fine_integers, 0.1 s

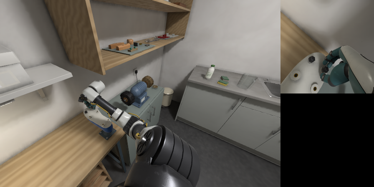R 552 -430 1025, 0 -1 -100, 100 -8 0, 23, tips 15 28 125, 24 66 125, 6 66 125, -10 40 66, -22 39 59. Base. Camera 28 -86 1535, 31 -74 -60, -92 -39 0
55164,-43023,102483,23070,21226,-85,2312,1531,2762,12481,2409,6571,12531,585,6576,12519,-984,4017,6577,-2165,3938,5903,0,0,0

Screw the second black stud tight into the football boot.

55195,-43109,102579,17512,26105,37,2296,1545,2770,12482,2408,6560,12530,583,6648,12522,-989,4045,6517,-2115,3953,5860,1,0,0
